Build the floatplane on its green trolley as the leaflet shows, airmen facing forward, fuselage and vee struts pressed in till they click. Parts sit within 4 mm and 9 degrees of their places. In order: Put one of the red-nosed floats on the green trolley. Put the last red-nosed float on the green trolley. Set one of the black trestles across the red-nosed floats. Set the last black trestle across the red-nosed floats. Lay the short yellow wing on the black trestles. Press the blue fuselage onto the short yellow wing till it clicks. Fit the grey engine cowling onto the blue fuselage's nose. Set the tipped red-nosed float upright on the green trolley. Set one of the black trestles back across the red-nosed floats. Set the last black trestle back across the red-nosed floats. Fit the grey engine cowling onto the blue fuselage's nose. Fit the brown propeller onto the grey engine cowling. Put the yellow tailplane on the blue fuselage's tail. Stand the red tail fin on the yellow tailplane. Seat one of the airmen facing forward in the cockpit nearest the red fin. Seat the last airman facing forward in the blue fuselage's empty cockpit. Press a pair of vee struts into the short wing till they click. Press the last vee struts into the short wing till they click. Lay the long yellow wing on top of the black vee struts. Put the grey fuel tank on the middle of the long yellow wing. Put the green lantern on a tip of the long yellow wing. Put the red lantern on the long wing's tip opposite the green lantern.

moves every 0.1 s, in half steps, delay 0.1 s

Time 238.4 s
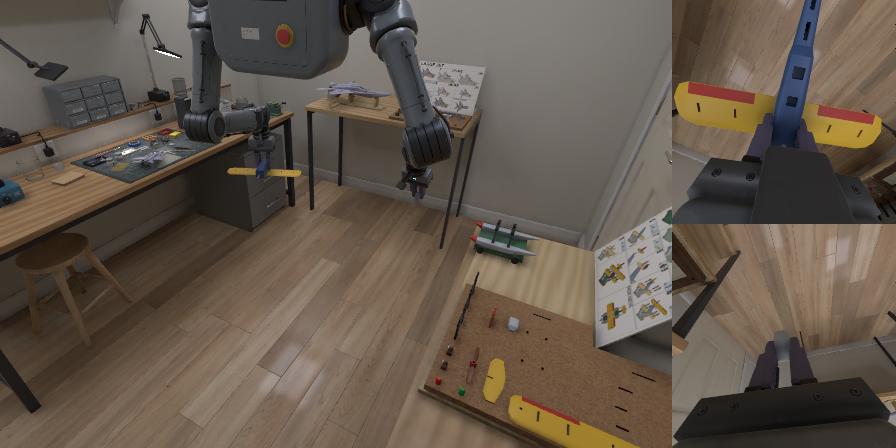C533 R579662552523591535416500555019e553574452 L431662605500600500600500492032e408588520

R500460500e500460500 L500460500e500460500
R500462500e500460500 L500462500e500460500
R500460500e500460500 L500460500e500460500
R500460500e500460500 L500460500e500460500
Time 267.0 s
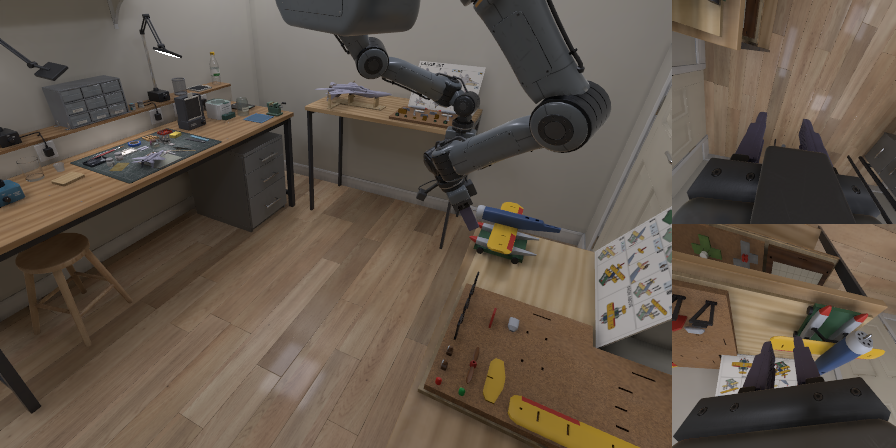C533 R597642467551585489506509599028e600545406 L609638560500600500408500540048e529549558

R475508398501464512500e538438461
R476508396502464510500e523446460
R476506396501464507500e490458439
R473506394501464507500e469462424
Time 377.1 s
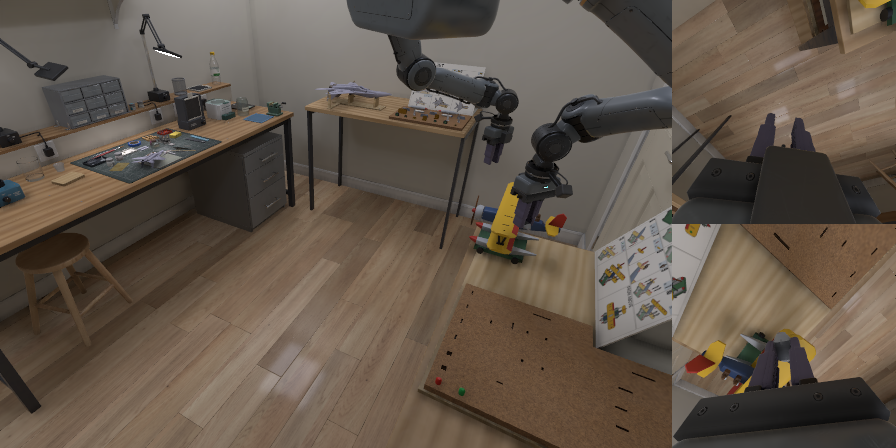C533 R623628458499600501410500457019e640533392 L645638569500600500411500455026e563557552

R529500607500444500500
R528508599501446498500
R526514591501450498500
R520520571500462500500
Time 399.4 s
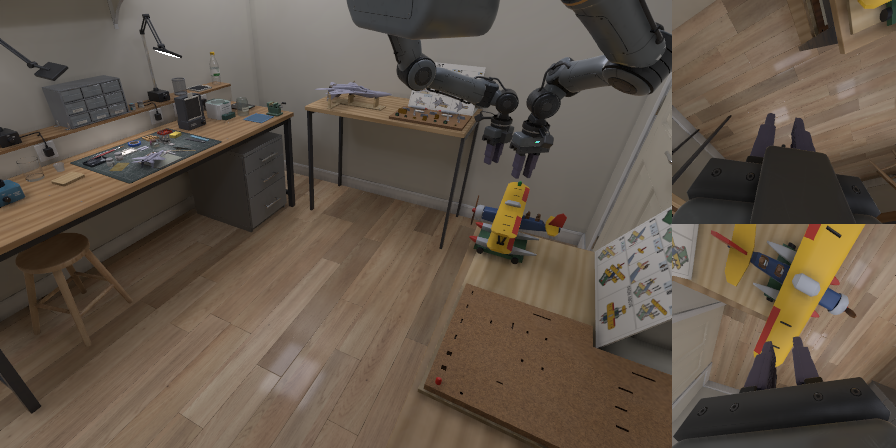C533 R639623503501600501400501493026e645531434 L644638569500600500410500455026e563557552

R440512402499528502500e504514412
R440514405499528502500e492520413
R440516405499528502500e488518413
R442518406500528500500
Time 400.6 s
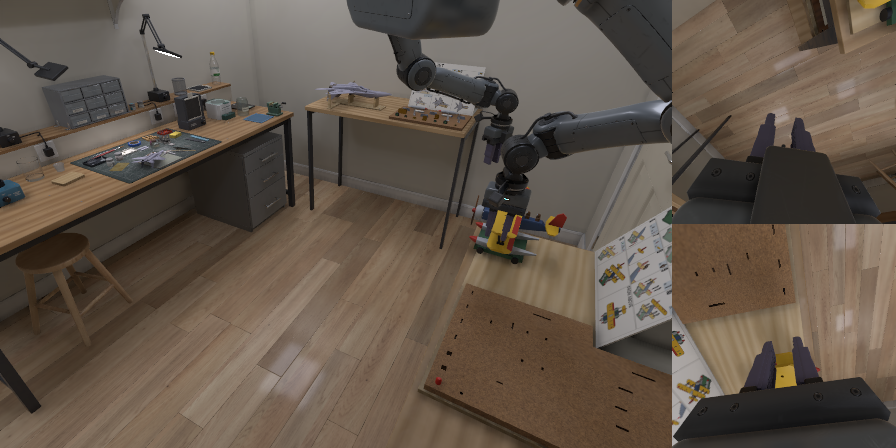C533 R600635440500600500416500554026e629534375 L645638569500600500410500455026e563557552

R443528409502526501500
R445528409500526500500
R445530409500528500500
R445532409502528501500
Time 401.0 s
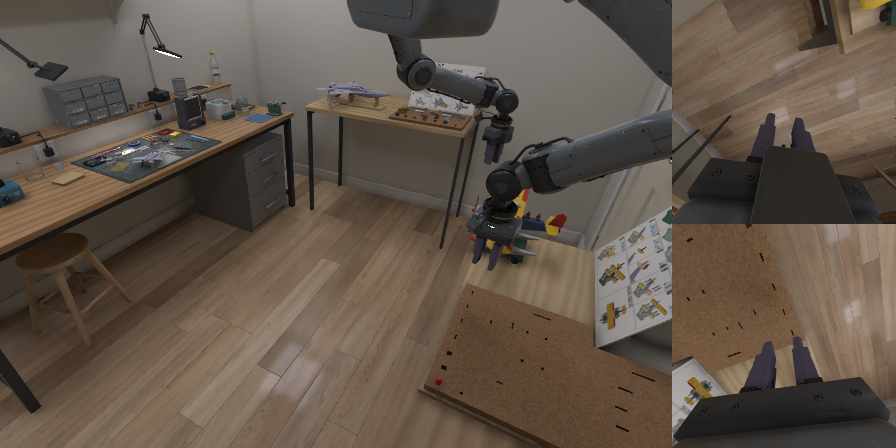C533 R589641422500600500427500568026e622529363 L644638569500600500410500455026e563557552

R447532410503526499500e472486470
R448532413501526498500
R447534415500526500500
R444536411500526500500
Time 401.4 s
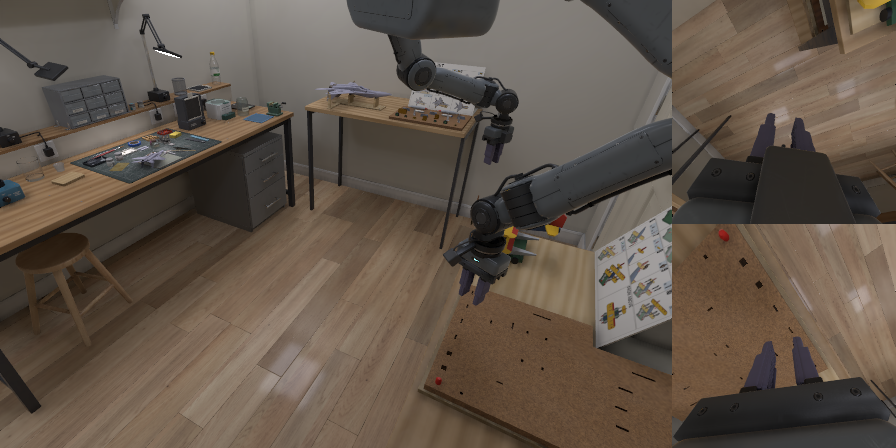C533 R576648402500600500442500582026e615526355 L645638569500600500410500455026e563557552

R447536410500526500500
R446536412500526500500
R448538413500526500500e467520499
R448538417500526500500e467524503
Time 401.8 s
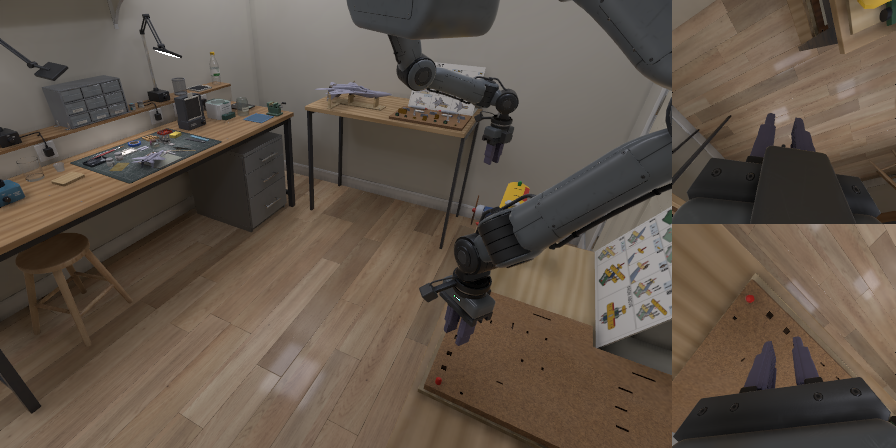C533 R562658380499600500462500593026e606529352 L644638569500600500410500455026e563557552

R456534431500520500500
R467528450500514500500
R485522472500508500500
R494516490500504500500
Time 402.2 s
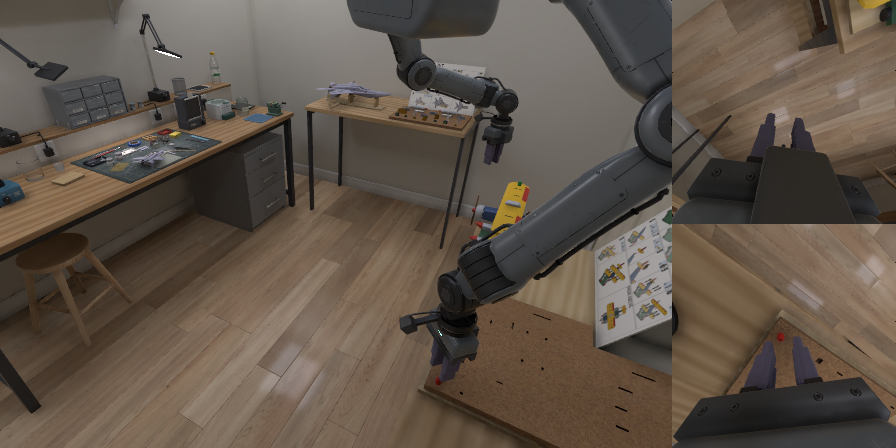C533 R555664368500600500473499596026e600533353 L644638569500600500410500455026e563557552

R499508497
hold
R500500500
hold
R499502502
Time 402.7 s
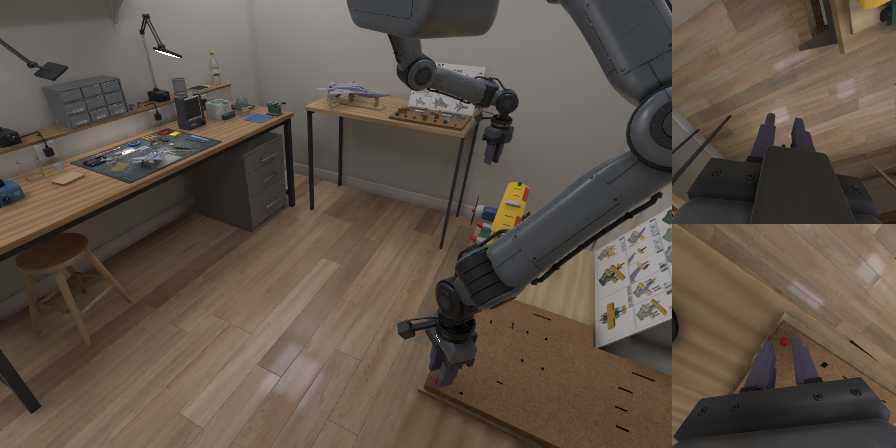C533 R555665368500600500474500597026e599534354 L645638569500600500410500455026e563557552

R500514500
R500524500
R500524500
R502516501
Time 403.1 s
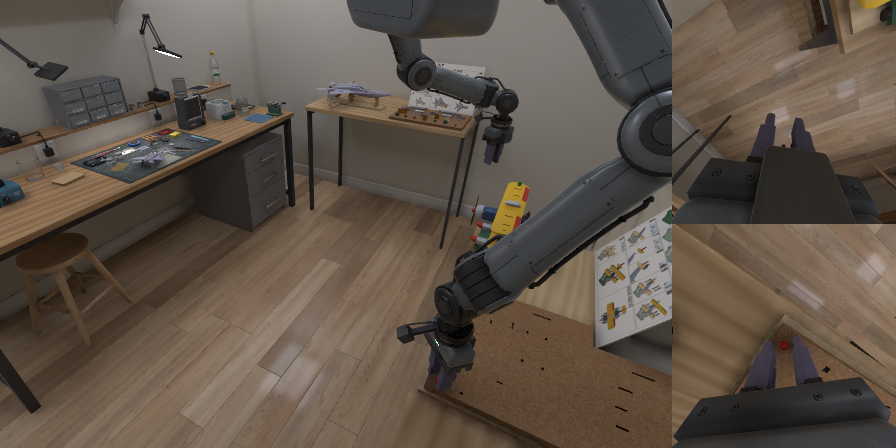C533 R555669368500600500474500597026e598537355 L644638569500600500410500455026e563557552

R502508501
hold
hold
R500500500500500500474
hold
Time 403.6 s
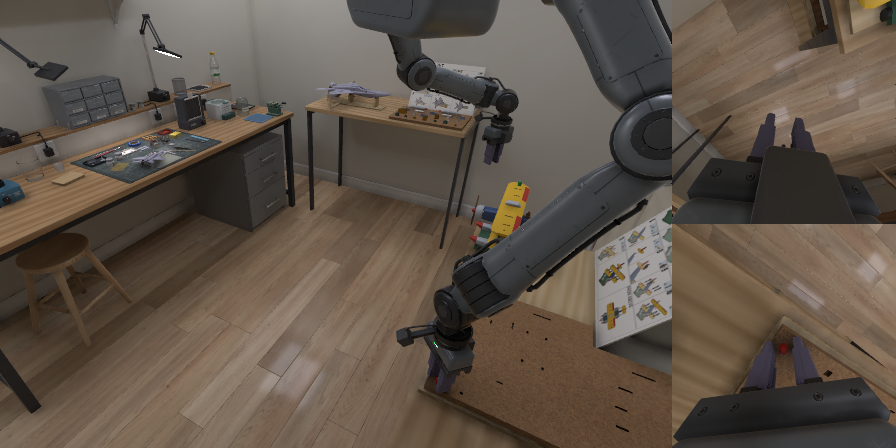C533 R555670368500600500474500597026e597538356 L644638569500600500410500455026e563557552

hold
hold
hold
hold
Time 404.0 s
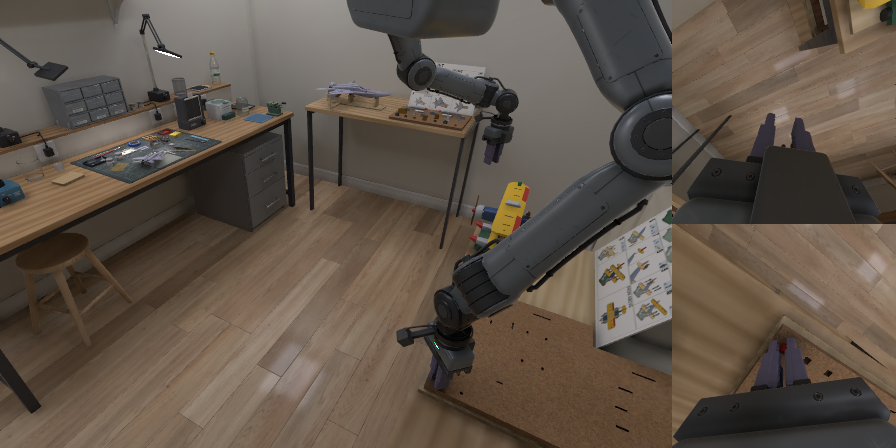C533 R555670368500600500474500597010e597538356 L644638569500600500410500455026e563557552

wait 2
R502482501500498500500
R504466506500494500500
R517462524500482500500e529478492
R529466544500468500500
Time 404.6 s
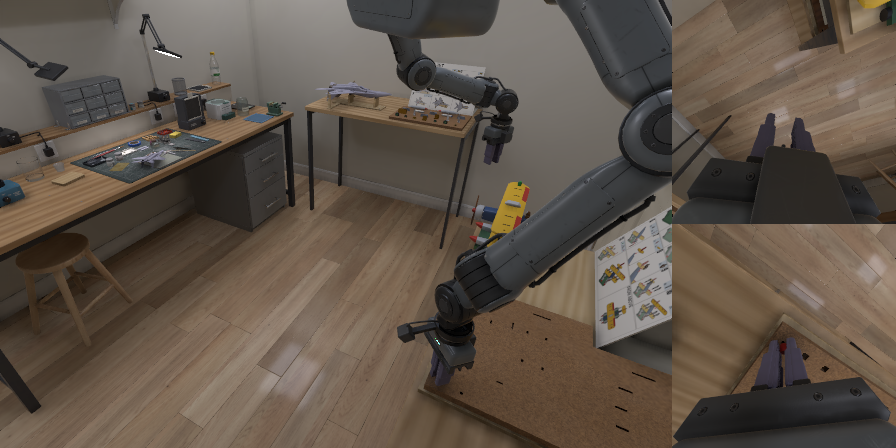C533 R555666368500600500472500596010e599535354 L644638569500600500410500455026e563557552

R542466564500454500500
R547466575500444500500
R552468580500440500500
R553468581500438500500e545488514
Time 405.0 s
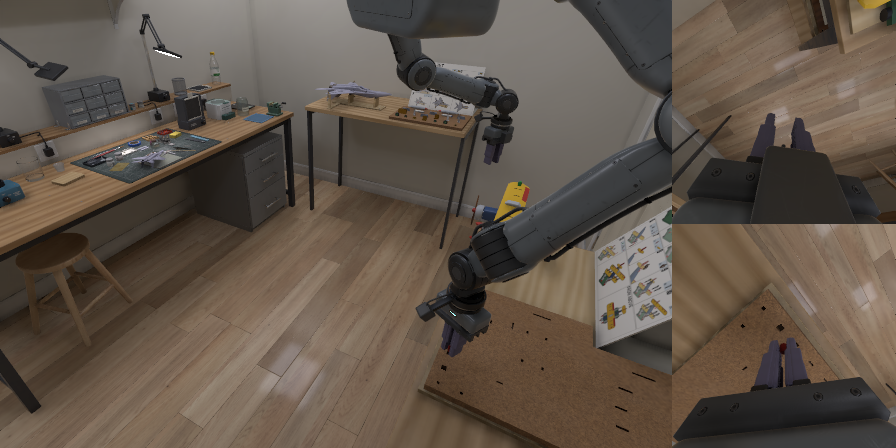C533 R565658384500600500437500578010e610530355 L644638569500600500410500455026e563557552

R553466581500438500500e545488518
R553466581500438500500e542490519
R553468581500438500500e540492523
R552468583500438500500e540496527
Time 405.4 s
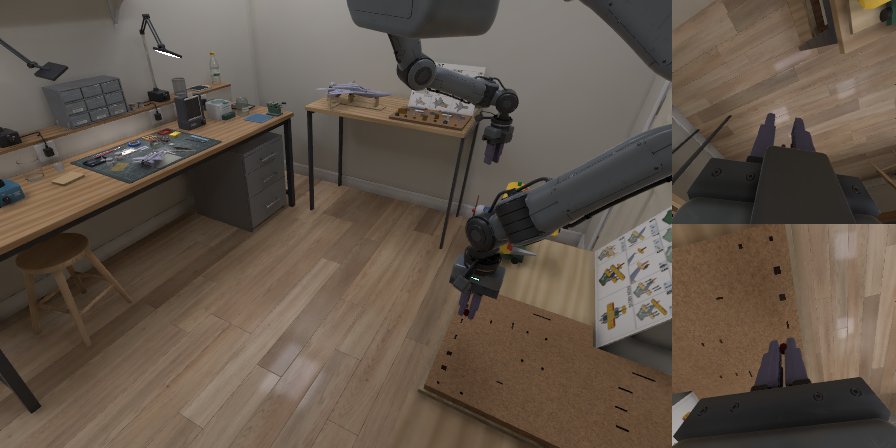C533 R577650402500600500408500540010e619527359 L645638569500600500410500455026e563557552

R552466583500440500500e540498531
R553468581500440500500e542500537
R553468581500438500500e543504544
R552466583500438500500e544508551
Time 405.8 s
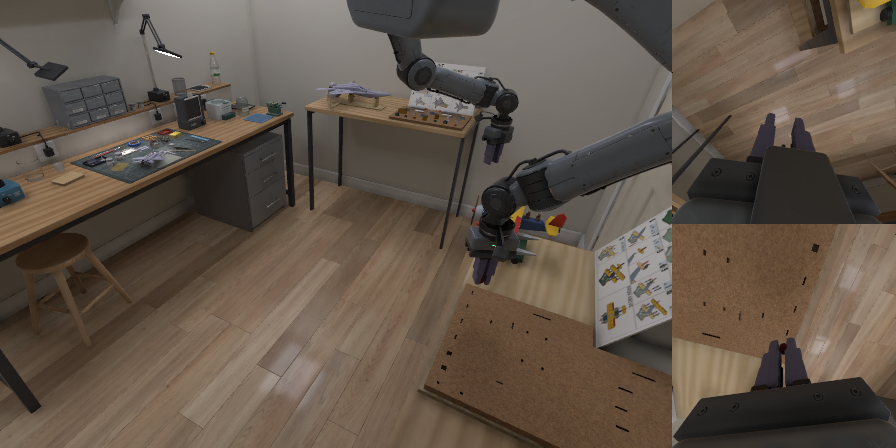C533 R588644418500600500400500499010e626527364 L644638569500600500410500455026e563556552

R552466580498440499500e545508561
R552466580497440501500e547508571
R553468581499438502500e546504577
R554468579500440500500e545498579
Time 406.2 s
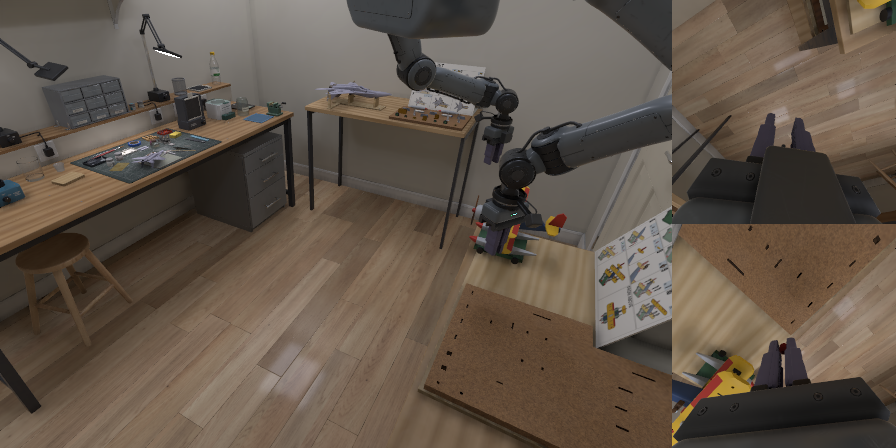C533 R599636436500600500412500453010e636528377 L644638569500600500410500455026e563557552

R548472574498444499500
R544480567498448499500
R534498553500460500500
R522514536500474500500
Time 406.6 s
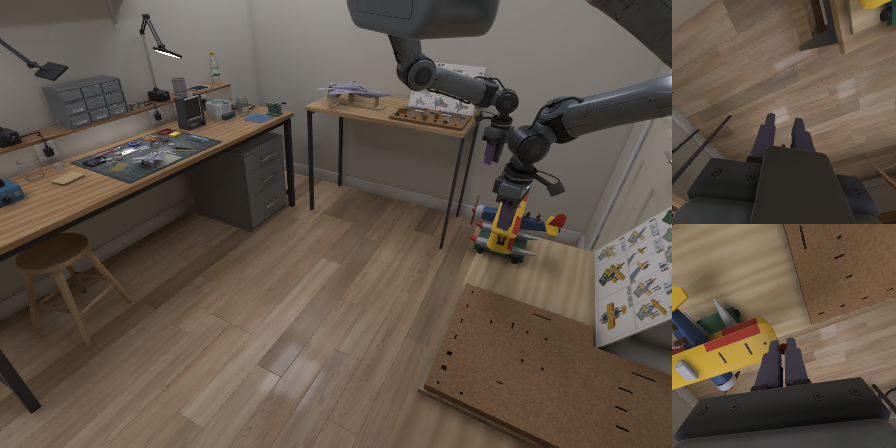C533 R612630454501600500443500418010e646527396 L645638569500600500411500455026e563557552

R510520516500486500500
R504516506
R500510500
hold
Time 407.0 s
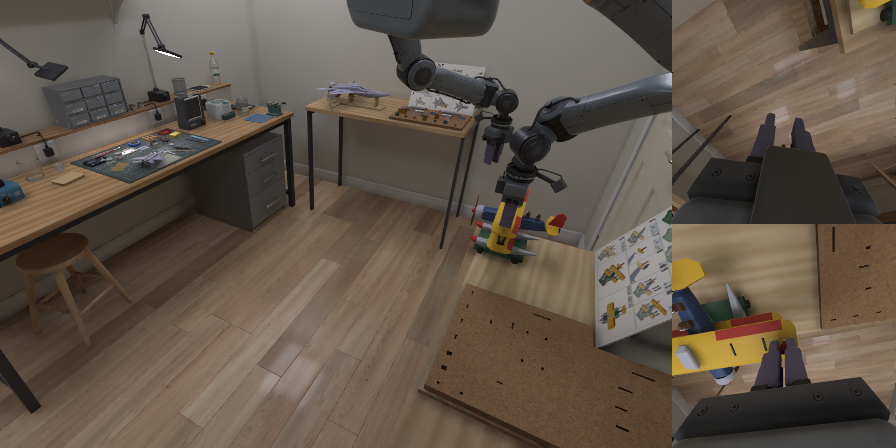C533 R614633458500600500451500413010e646528399 L644638569500600500410500455026e563557552

R501500498500500500500
hold
hold
R500502500
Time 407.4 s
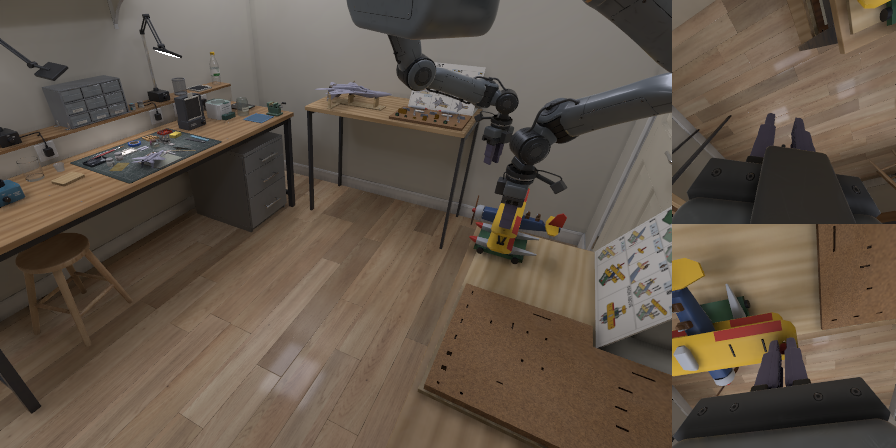C533 R614634457500600500451500413010e646528399 L644638569500600500410500455026e563557552

R501506498
hold
R500504500
R500502500
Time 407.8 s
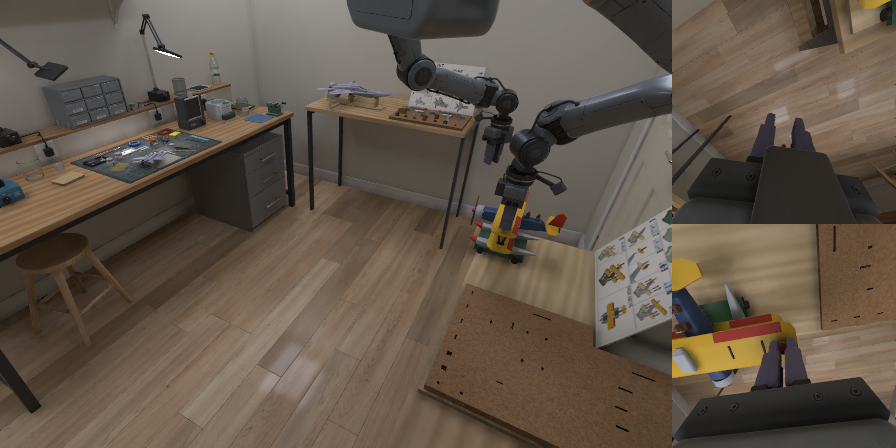C533 R614634457500600500451500413010e646529399 L644638569500600500410500455026e563557552

hold
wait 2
R500502500
hold
R497502501
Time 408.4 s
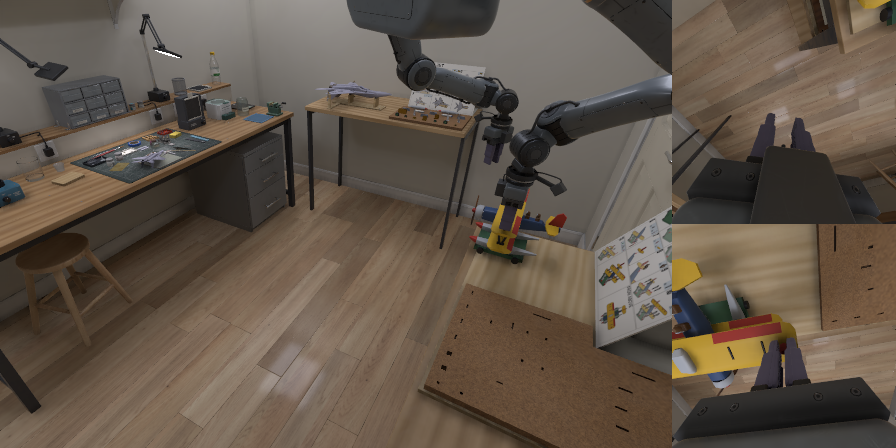C533 R614635457500600500451500413010e646529399 L644638569500600500410500455026e563557552

R499504502
R500504500
hold
hold
hold
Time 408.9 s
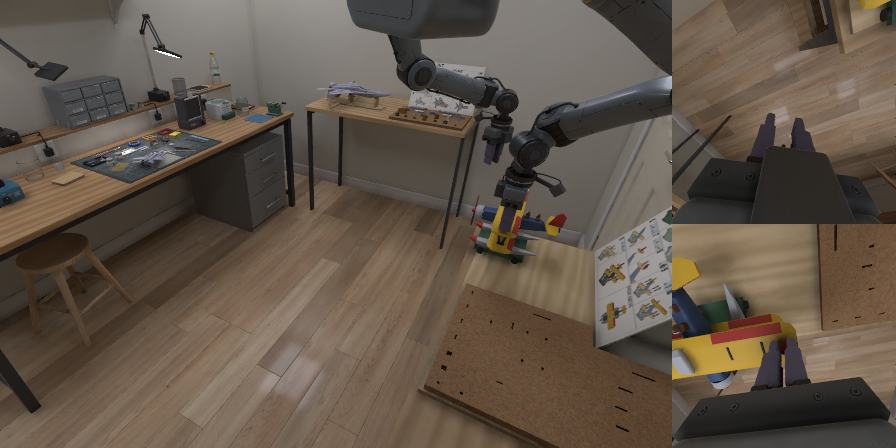C533 R614636457500600500451500413010e646529399 L644638569500600500410500455026e563557552

R500502500
R500506500
hold
R500504500
hold
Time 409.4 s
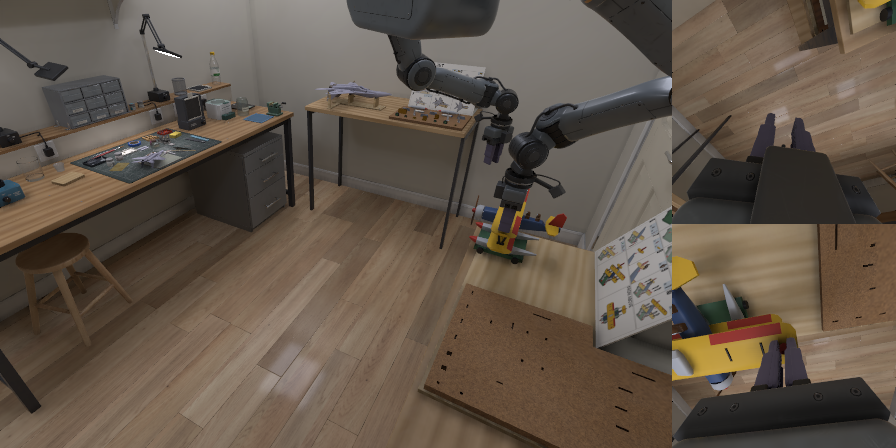C533 R614636457500600500451500413010e645529399 L644638569500600500410500455026e563557552

hold
hold
R500500500500500500516
hold
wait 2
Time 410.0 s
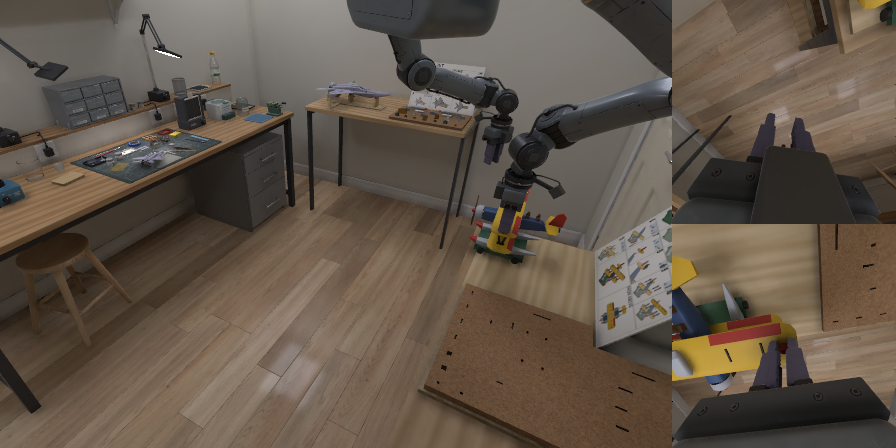C533 R614637457500600500451500413020e645530399 L644638569500600500410500455026e563557552

hold
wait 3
R500486500
R500468500
R502448501
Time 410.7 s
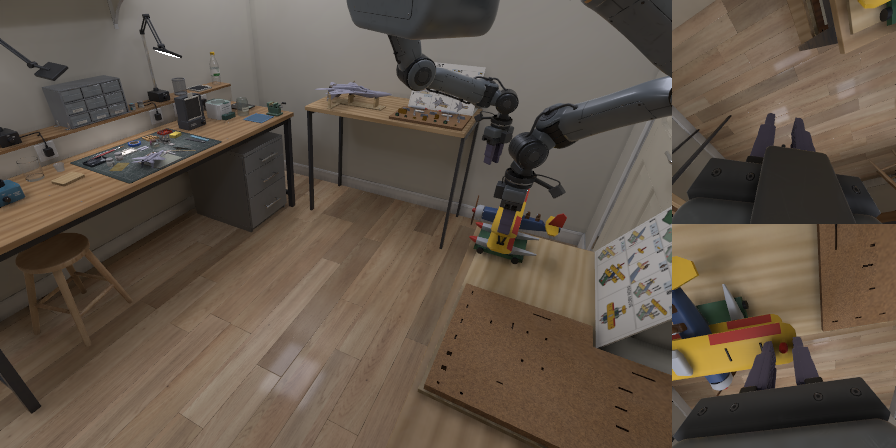C533 R614635457500600500451500413026e646529399 L644638569500600500410500455026e563557552

R500432500e518470500
R500424500
R500426500
R500440500
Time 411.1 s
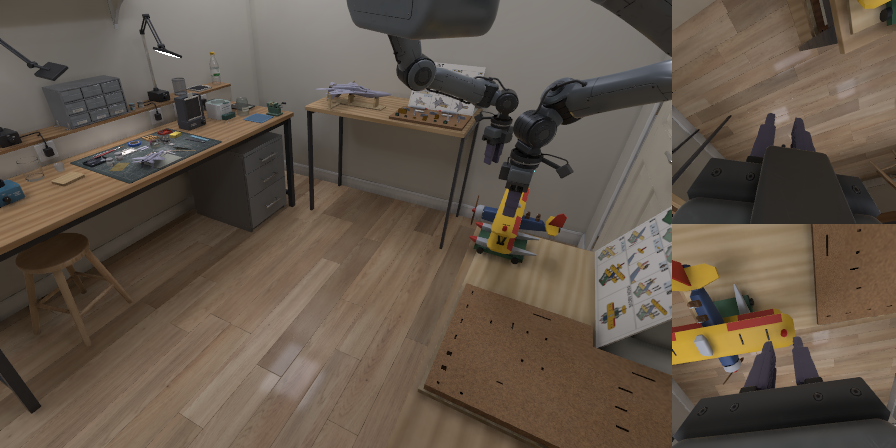C533 R614621457500600500451500413026e649523398 L645638569500600500410500455026e563557552

R500458500
R500480500
hold
hold
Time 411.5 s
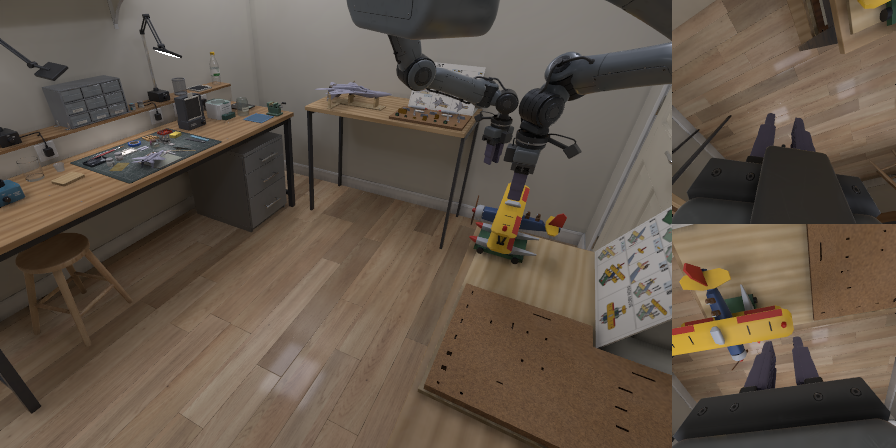C533 R614612457500600500451500413026e651519398 L645638569500600500410500455026e563557552

R500500500
hold
hold
hold
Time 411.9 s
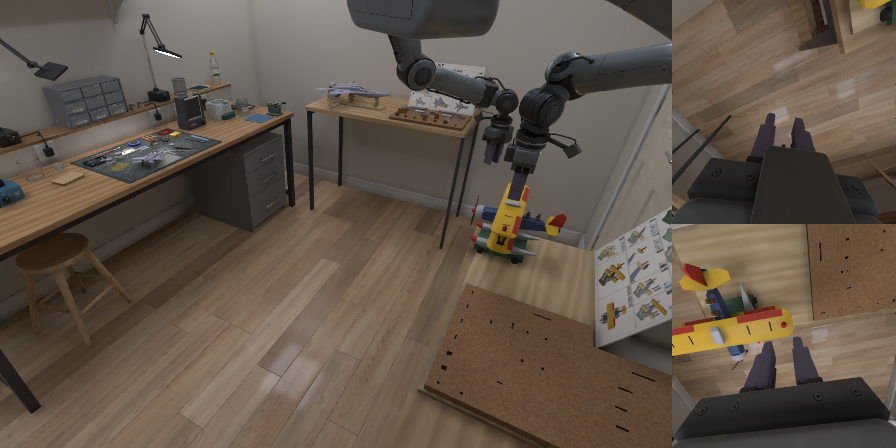C533 R614612457500600500451500413026e651519398 L644638569500600500410500455026e563557552

hold
hold
hold
hold
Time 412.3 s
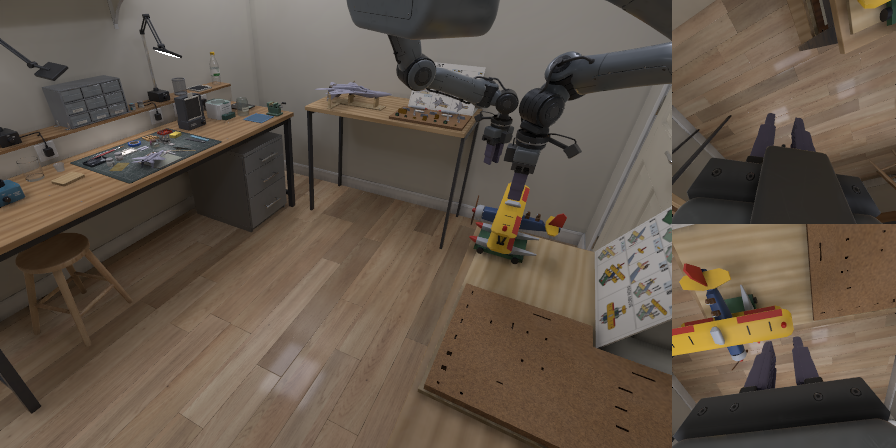C533 R614612457500600500451500413026e651519398 L644638569500600500410500455026e563557552

done
